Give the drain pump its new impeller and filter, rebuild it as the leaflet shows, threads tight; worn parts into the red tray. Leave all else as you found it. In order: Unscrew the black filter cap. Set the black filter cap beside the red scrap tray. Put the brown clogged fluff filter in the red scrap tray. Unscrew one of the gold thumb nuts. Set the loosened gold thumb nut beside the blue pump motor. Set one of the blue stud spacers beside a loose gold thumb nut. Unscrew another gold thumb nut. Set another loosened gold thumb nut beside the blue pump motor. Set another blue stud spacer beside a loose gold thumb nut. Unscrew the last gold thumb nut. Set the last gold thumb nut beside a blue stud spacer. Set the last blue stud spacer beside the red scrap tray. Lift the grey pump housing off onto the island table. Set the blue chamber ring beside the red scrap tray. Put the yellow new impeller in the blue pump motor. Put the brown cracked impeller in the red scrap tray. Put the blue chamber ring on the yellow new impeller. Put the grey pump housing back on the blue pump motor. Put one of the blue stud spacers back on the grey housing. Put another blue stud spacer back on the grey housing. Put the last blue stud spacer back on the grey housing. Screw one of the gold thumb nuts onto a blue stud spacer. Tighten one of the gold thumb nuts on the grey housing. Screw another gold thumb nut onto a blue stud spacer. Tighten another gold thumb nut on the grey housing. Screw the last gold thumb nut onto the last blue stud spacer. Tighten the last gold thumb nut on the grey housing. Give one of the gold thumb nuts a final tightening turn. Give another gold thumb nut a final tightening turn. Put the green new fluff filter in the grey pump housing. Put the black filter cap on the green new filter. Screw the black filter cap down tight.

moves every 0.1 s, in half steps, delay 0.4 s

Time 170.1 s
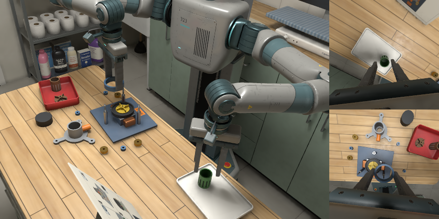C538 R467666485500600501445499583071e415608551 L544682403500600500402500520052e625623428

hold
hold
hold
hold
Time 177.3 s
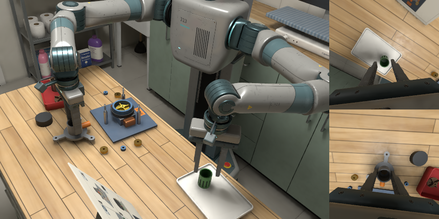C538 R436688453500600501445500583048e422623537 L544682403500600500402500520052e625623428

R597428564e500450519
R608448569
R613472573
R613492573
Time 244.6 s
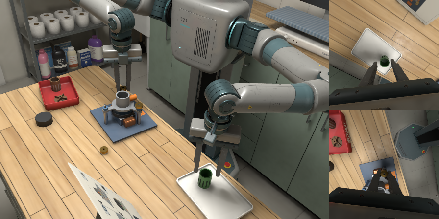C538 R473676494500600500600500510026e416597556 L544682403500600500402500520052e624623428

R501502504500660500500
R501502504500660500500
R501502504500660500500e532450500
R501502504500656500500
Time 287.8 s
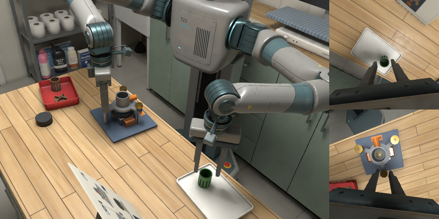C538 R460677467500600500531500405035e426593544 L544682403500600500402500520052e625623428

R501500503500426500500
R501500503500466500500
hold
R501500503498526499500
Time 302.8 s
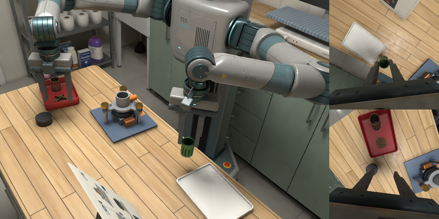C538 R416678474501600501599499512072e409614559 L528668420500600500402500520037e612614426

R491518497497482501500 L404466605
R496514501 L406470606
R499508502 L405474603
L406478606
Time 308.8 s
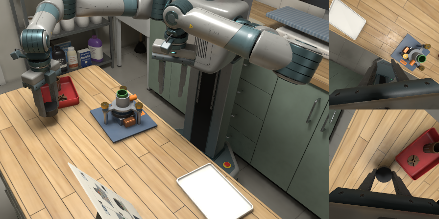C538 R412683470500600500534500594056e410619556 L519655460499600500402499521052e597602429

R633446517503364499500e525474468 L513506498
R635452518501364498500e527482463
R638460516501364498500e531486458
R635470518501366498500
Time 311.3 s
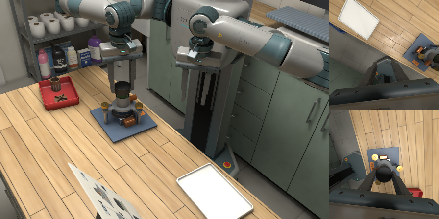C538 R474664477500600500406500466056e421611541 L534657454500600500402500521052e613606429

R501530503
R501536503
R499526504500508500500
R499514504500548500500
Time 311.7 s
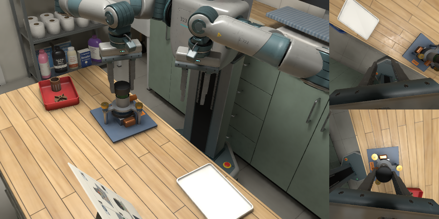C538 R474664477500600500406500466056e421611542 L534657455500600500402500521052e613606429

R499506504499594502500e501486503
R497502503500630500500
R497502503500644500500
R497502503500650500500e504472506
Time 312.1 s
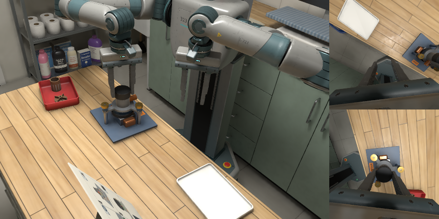C538 R474669477500600500405500468056e420614541 L534657455500600500402500521052e613606429

R499502504500650500500
R499502504500652500500
R498502506500652500500
R498502506500650500500e507470504
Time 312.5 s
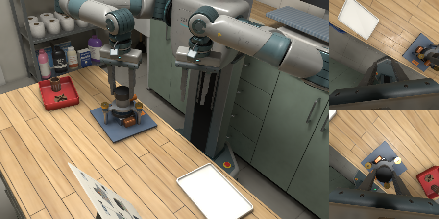C538 R474670477500600500406500535056e421611542 L534657455500600500402500521052e613605429

R499502504500650500500
R499502504500650500500
R499502504500652500500
R499502504500652500500e511466506
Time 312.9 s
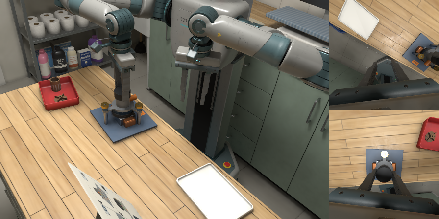C538 R474670477500600500465500594056e421607543 L534657455500600500402500521052e613606429

R499502504500652500500
R499502504500650500500
R499502504500650500500e515462505
R499502504500650500500
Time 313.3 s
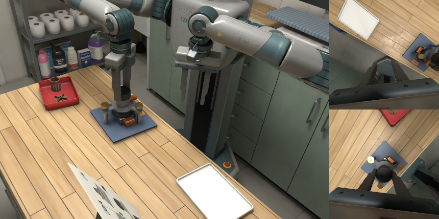C538 R474670477500600500547500588056e422601544 L534657455500600500402500521052e613605429

R499502504500652500500
R499502504500652500500
R499502504500652500500e524456504
R499502502500650500500
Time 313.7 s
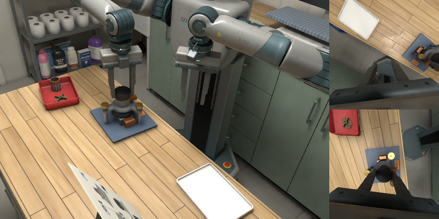C538 R474670477500600500597500523056e424595545 L534657455500600500402500521052e613606429

R499502502500650500500
R497502503500650500500
R497502503500652500500
R497502503500650500500e539448502
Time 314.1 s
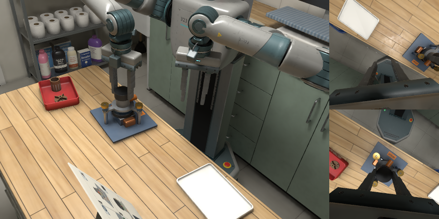C538 R474670477500600500581500442056e427588547 L534657455500600500402500521052e613606429

R497502503499642502500
R497502503499604502500
hold
hold
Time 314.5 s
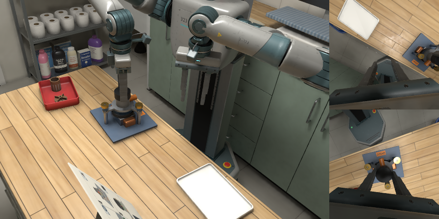C538 R475670477501600500510500401056e432580547 L534657455500600500402500521052e613606429

hold
hold
hold
R496502505499500502512
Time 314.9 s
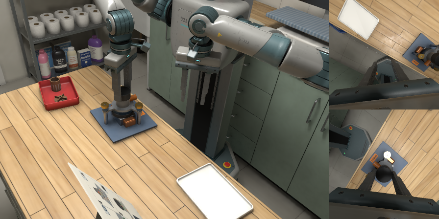C538 R475670477501600500456500410056e438573548 L534657455500600500402500521052e613606429

hold
R499500504
hold
R501496503500474500500
R501496503500430500500
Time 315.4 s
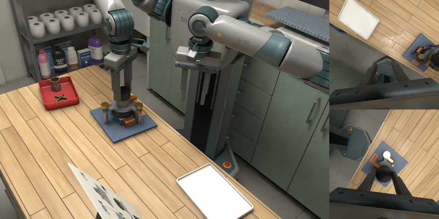C538 R474670477500600500455500411068e438573548 L534657455500600500402500521052e613606429

R499498502500388500500
R499498502500362500500
R501498503500354500500
R501496503500352500500
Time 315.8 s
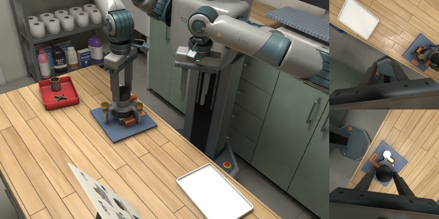C538 R474670477500600500457500410068e438573548 L534657455500600500402500521052e613606429

R501498503500352500500
R499498504500352500500e473550491
R499500504500352500500
R499498504500352500500
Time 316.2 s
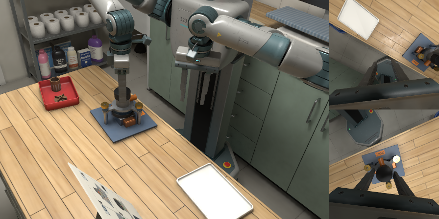C538 R474670477500600500524500403068e432580547 L533657455500600500402500521052e613606429

R501498503500350500500
R501498503500350500500e484544491
R499500502500352500500
R499500504500352500500
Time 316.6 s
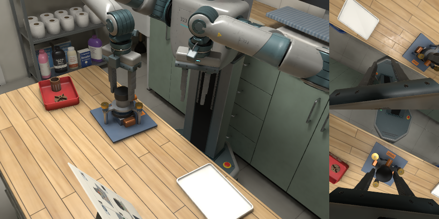C538 R474670477500600500588500453068e427588546 L534657455500600500402500521052e613606429

R499500504500352500500
R499498504500350500500e491538491
R499498502500352500500
R501498503500352500500
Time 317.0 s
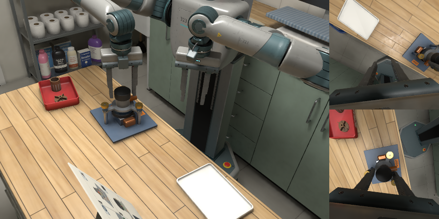C538 R474670477500600500594500535068e425595545 L534657455500600500402500521052e613606429

R501498503500376500460
R501500503500420500460
R499498504502464501460
R499498502500490500490
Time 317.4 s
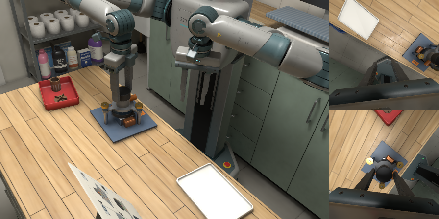C538 R474670477500600500536500593068e422601544 L534657455500600500402500521052e613606429

R499498502500524500490
R499500502500570500490e506482500
R499500502500614500500
R499500502500640500500
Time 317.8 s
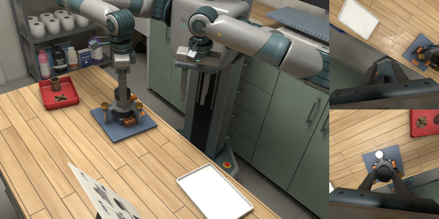C538 R474670477500600500482500598057e421606543 L534657455500600500402500521052e613606429

R499500504500648500500
R499500504500650500500e513462504
R501500504500650500500
R501500504500654500500
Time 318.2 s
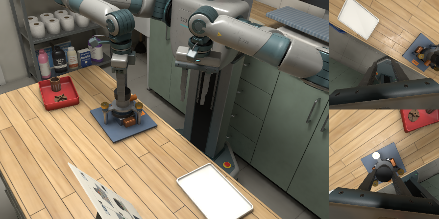C538 R474670477500600500511500599057e422603544 L534657455500600500402500521052e613606429

R501500504500656500500
R501500504500658500500
R501500504500658500500e520458504
R501500504500658500500
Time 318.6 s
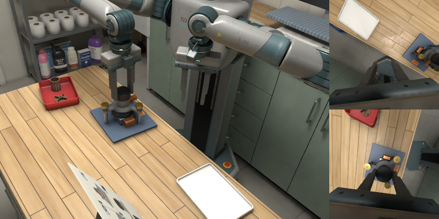C538 R474670477500600500582500558057e424597545 L534657455500600500402500521052e613606429

R501500504500658500500
R501500504500658500500e528452505
R501500504500658500500
R501500504500658500500
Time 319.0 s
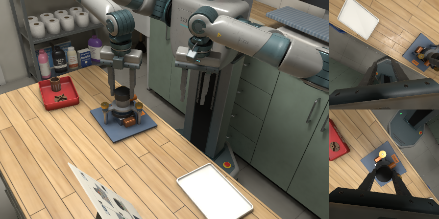C538 R474670477500600500596500473057e426591546 L534657455500600500402500521052e613606429

R501500504500658500500
R501500504500656500500
R501500503499642502500
R501500503499598502500
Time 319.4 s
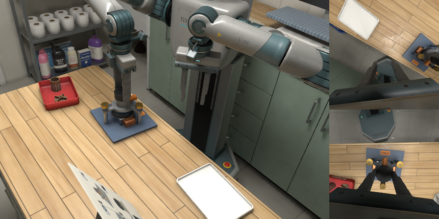C538 R474670477500600500540500408057e431582547 L534657455500600500402500521052e613605429

R501500503499552502500
hold
hold
hold
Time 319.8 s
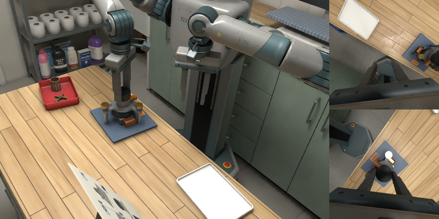C538 R474670477500600500455500411057e437574548 L534657455500600500402500521052e613605429

R499500502499498502511
hold
R499498502
R501496504500464500500
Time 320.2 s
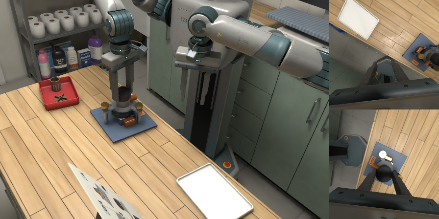C538 R474670477500600500436500423057e439572548 L534657455500600500402500521052e613605429

R501498504500418500500e475530498
R499498504501376498500
R497500501500354500500
R499498502500348500500
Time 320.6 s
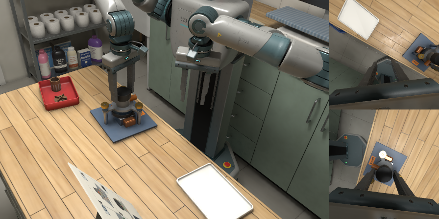C538 R474671477500600500436500423068e439572548 L534657455500600500402500521052e613605429

R501500503498346499500
R501498504500346500500e466552493
R501500503500346500500
R499498502500346500500
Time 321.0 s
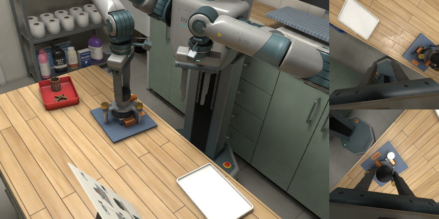C538 R474671477500600500487500401068e434577547 L534657455500600500402500521052e613606429

R499500502500346500500
R499498504501346498500e479548493
R499498504500346500500
R499498502500346500500
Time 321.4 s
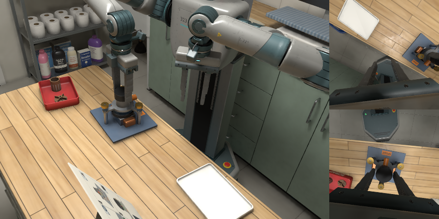C538 R474671477500600500567500426068e429586547 L534657455500600500402500521052e613605429

R501498503500346500500
R499500502500346500500e486544491
R499500504500346500500
R499498504500346500500
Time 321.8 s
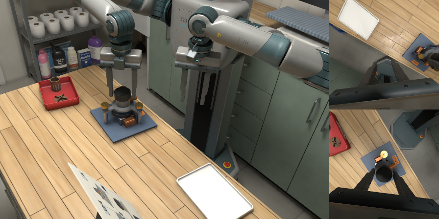C538 R474671477500600500600500504068e425593545 L534657455500600500402500521052e613606429

R501498504500346500500
R501498503500346500500e495534490
R501500503500346500500
R499498502500346500500
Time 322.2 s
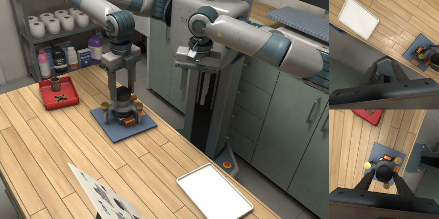C538 R474671477500600500561500579068e423600544 L534657454500600500402500521052e613606429

R499498502500348500460
R499498502500380500460
R501500503500428500460
R501500503500470500490
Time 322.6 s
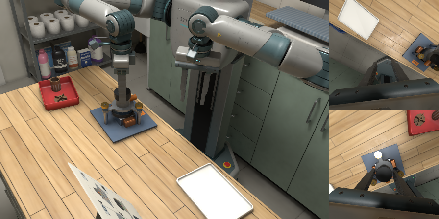C538 R474671477500600500479500598068e421606543 L534657455500600500402500521052e613606429

R501500503499494502490
R501500503500532500490e505490497
R501500503500580500500
R501500503500622500500
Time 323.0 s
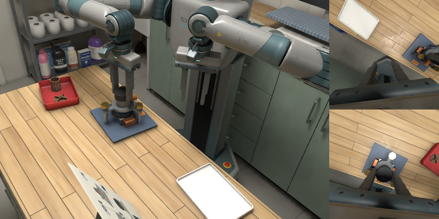C538 R474671477500600500420500560056e421611542 L534657455500600500402500521052e613606429

R501500504500642500500
R501500504500648500500e507470504
R501500503500650500500
R501500503500650500500
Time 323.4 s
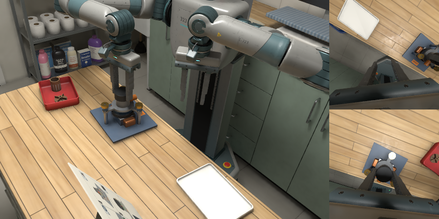C538 R474671477500600500427500569056e421609542 L533657455500600500402500521052e613606429

R501500503500650500500e509468503
R501500503500650500500
R501500503500650500500
R501500503500652500500e513464504
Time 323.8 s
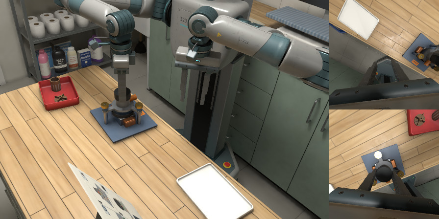C538 R474671477500600500500500600056e422605544 L534657455500600500402500521052e613606429

R501500503500654500500
R501500503500656500500
R501500503500658500500e517460506
R501500503500658500500
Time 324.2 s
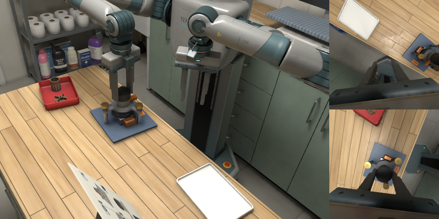C538 R474671477500600500575500566056e423599544 L533657455500600500402500521052e613605429

R501500503500658500500
R501500503500658500500e526454504
R501502503500658500500
R499500502498644499500
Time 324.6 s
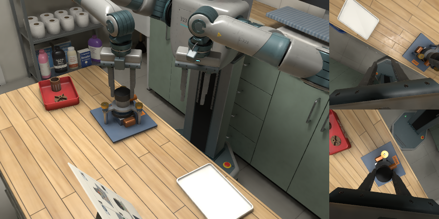C538 R474671477500600500599500485056e426592545 L534657455500600500402500521052e613605429

R499500502500598500500
R499500502500554500500
R499500502
hold
